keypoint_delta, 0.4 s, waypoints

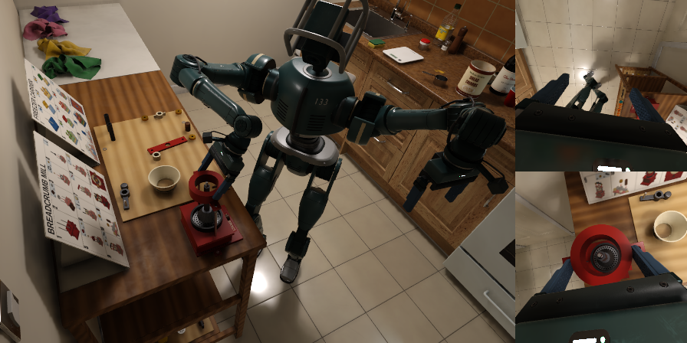R -65 742 684, -47 85 -24, -47 -1 88, 104. L 454 556 503, 0 100 0, -95 0 -32, 110. Base. Camera 989, 7 71 71, 99 -10 0

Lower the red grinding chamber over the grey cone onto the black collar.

R501571501495499508503499490 L500500500
